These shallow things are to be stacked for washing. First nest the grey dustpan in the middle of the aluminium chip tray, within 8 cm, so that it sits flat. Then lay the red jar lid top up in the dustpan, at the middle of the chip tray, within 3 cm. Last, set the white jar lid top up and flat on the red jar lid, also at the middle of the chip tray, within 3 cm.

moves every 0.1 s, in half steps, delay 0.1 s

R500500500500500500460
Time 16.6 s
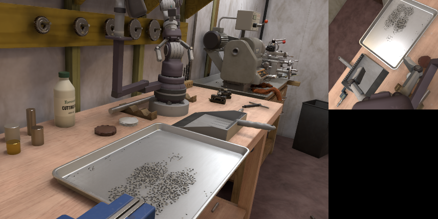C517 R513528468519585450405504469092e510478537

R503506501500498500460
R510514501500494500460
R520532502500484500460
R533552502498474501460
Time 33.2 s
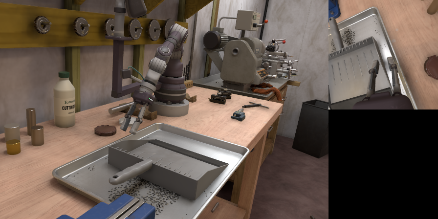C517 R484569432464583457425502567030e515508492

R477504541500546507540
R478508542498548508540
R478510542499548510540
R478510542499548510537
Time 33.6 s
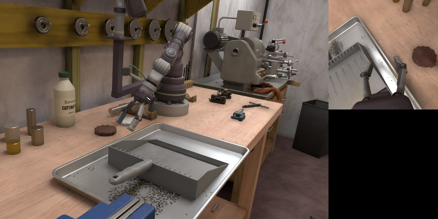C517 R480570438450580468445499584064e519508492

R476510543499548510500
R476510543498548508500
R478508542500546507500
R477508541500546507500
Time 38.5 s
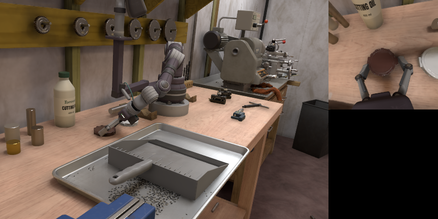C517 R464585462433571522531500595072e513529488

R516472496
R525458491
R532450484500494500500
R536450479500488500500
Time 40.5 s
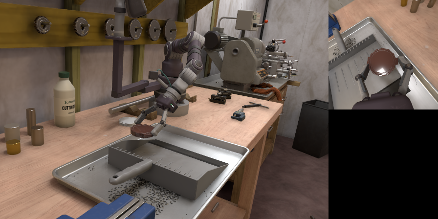C517 R496570430445571456438499578072e529514492

R548516447499450498500
R548526447500450500500
R547534450500452500500
R543538455500458500500
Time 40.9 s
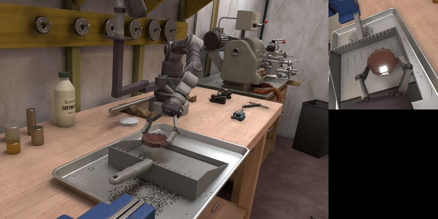C517 R504573421459571443418500558072e528516491

R533534465499468498500
R523526475499476498500
R513514486
hold
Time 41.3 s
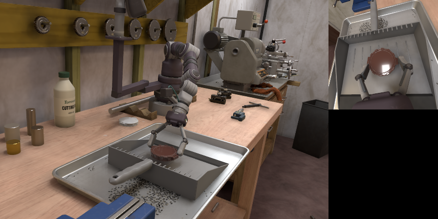C517 R509578416470571436409500542072e526523489

R502502499
hold
hold
R500500500
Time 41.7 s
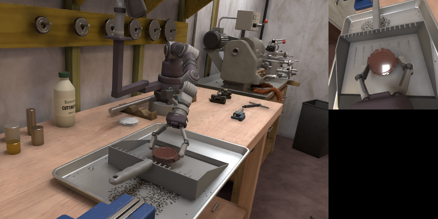C517 R510578415472571436409500541072e525524489

hold
hold
hold
hold
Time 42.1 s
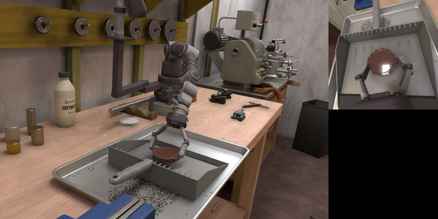C517 R510578415472571436409500541072e525525489

hold
hold
hold
hold
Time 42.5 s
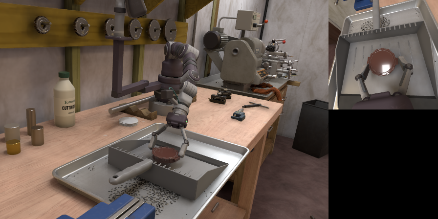C517 R510578415472571436409500541072e525525489

hold
hold
hold
hold
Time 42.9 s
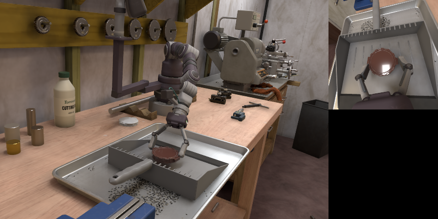C517 R510578415472571436409500541072e525525489

hold
hold
hold
hold
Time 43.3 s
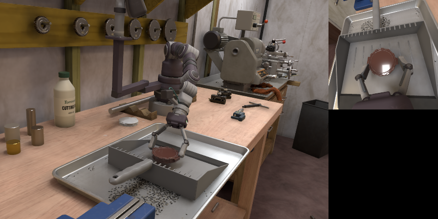C517 R510578415472571436409500541072e525525489

hold
hold
hold
hold
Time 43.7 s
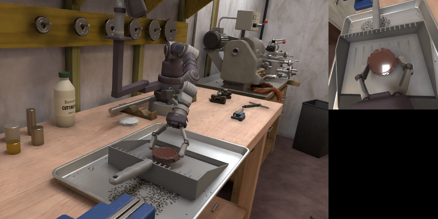C517 R510578415472571436409500541072e525525489

hold
hold
hold
hold
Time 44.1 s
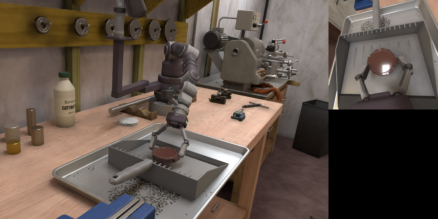C517 R510578415472571436409500541072e525525489

hold
hold
hold
hold
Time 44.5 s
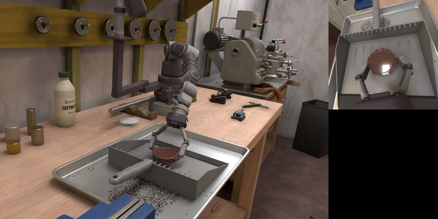C517 R510578415472571436409500541072e525525489

hold
hold
hold
hold
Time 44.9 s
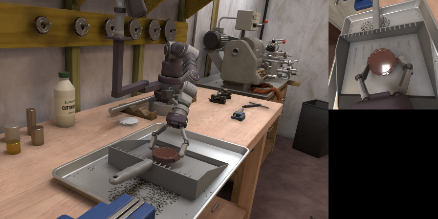C517 R510578415472571436409500541072e525525489

hold
hold
hold
hold
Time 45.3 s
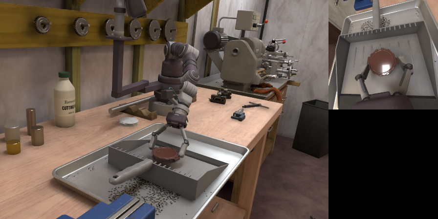C517 R510578415472571436409500541072e525525489

hold
hold
hold
hold
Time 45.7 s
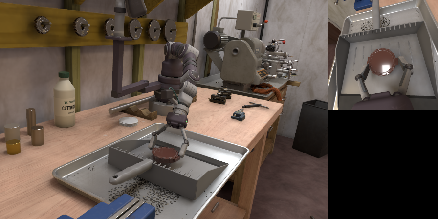C517 R510578415472571436409500541072e525525489

R500506500
R500512500
R500520500
R500524500
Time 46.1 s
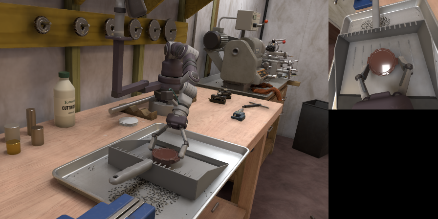C517 R510580415472571436409500541072e525525489

R500522500
R500516500
R500510500
hold
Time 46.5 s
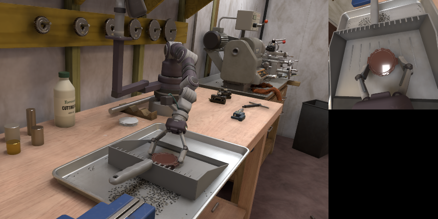C517 R510583415471571436409500541072e524529489

hold
hold
hold
R500500500500500500519
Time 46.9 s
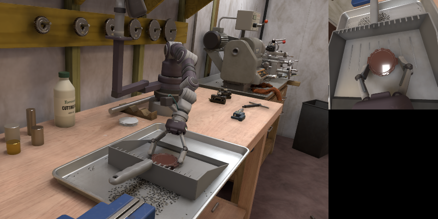C517 R510583415471571435409500541072e524529489

hold
hold
hold
hold
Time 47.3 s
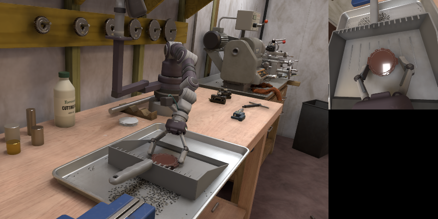C517 R510583415471571435409500541081e524529489

hold
hold
hold
hold
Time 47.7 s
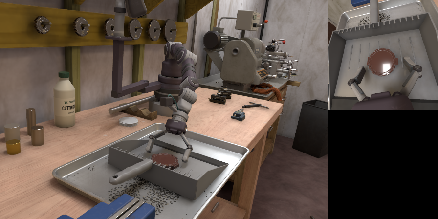C517 R510583415471571435409500541091e524529489

hold
hold
hold
R503492505
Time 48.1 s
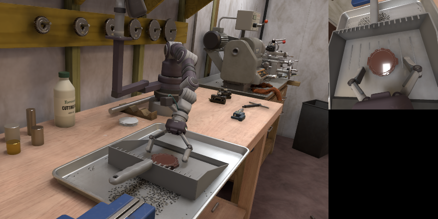C517 R510583415471571435409500541091e524529489

R505482513500502500500
R504470532498508501500
R499464556499514503500e549424521
R490466584499524503500
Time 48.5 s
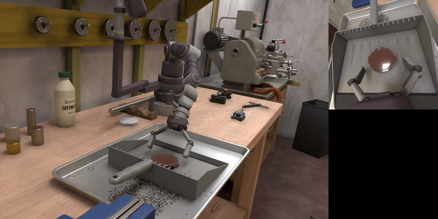C517 R510579420469570436410500544091e529521490

R476472608499532503500
R466484626498540504500
R457492635498544504500
R455496639498548504500
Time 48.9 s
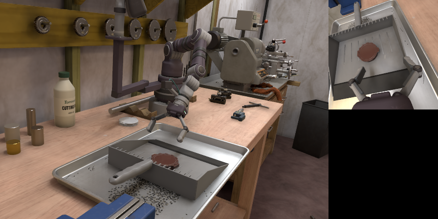C517 R507576435458569441418500558091e535511495

R453498640498548504500
R451498641499550505500
R452498642499550505500
R451498641497550506500
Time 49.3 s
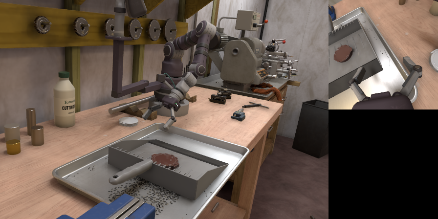C517 R498576461441567455439499579091e539503502

R453498640496550505500
R455498631498548504500
R460498620498544504500
R468498594499536505500
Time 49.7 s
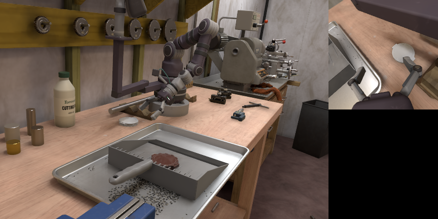C517 R491575482430565471461500592091e542502504

R478500566500526504500
R487500537
hold
hold
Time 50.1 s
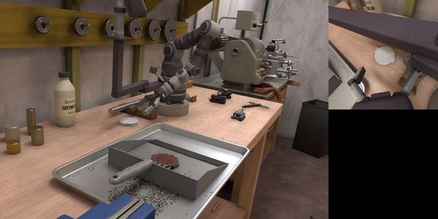C517 R488575491426564478472500596091e543503505

hold
hold
hold
hold
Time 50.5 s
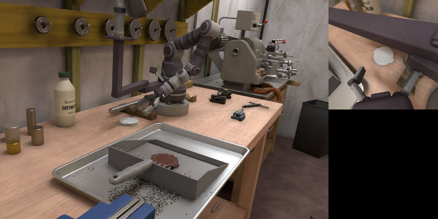C517 R488575491426564479472500596091e543503505

hold
hold
R495504499
R489510497
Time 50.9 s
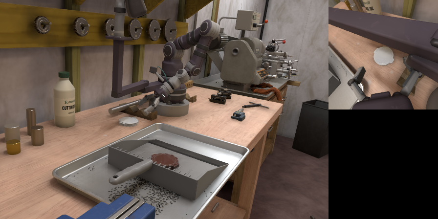C517 R488575491426564479472500596091e543503505

R479520496
R470530492
R463538491
R461540488
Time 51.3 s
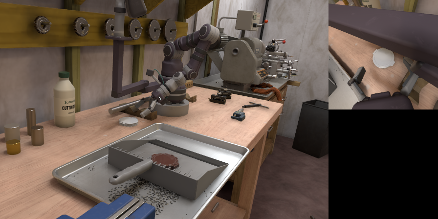C517 R484580490426564479472499596091e541509500

R465536490
R473530493
R482520497
R491512496
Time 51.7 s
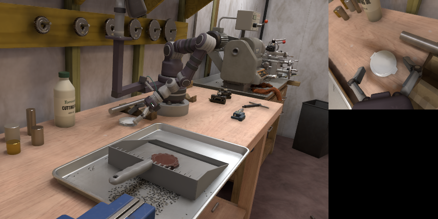C517 R479585489426564479472499596091e539515496

R496506498
hold
hold
R500500500499500498469
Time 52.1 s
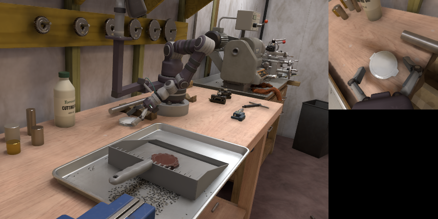C517 R478586488426564479472499596091e538516495

hold
hold
hold
hold
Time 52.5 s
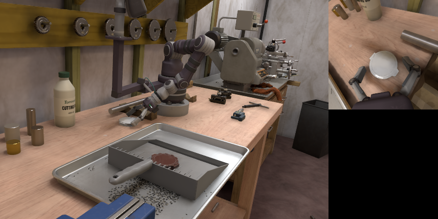C517 R478586488427565479472500596085e538516495

hold
hold
hold
hold
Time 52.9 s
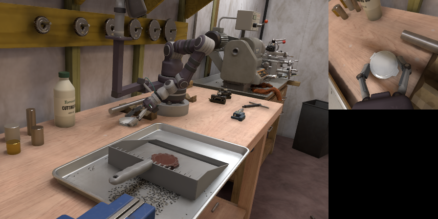C517 R478586488427565479472500596067e538516495

hold
R500500500500500500490
hold
hold
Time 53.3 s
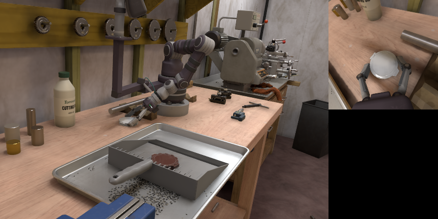C517 R478586488427565478472500596067e538516495

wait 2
R503496501
R508488502
R517476506
R526464506
R534456499501496502500
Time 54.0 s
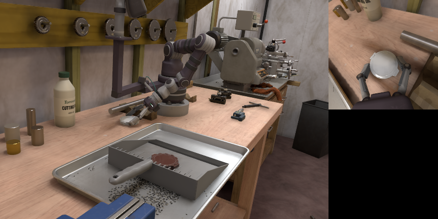C517 R480583489427565478472500596067e539512497

R539452484501492502500
R541458458500484500500
R541466431500476500500
R541476403500468500500
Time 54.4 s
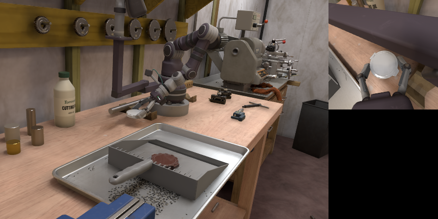C517 R486576485428565475467500594067e541503503

R541484382500460500500
R541490371498456501500
R538492365498454501500
R540496364497454499500
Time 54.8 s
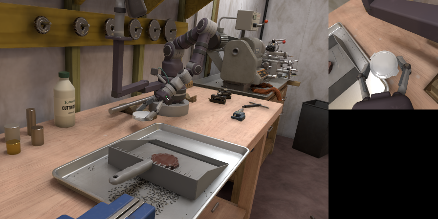C517 R493573467434564461448499585067e539503502

R540498364499454498500
R540502364499454498500
R540504364500454500500
R540506364498454501500
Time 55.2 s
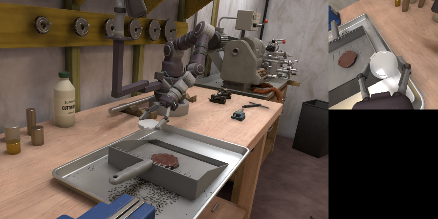C517 R499573448445565447431500572067e537506499

R539510367498454501500
R538512377499458498500
R534512391499462498500
R526510416500470500500
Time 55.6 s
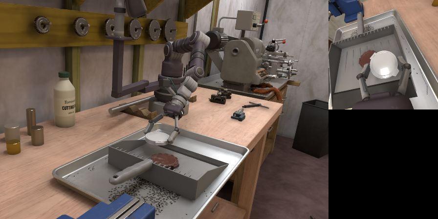C517 R506575424461564434414500551067e531517492

R517508442500478500500
R509506467
hold
R501502495
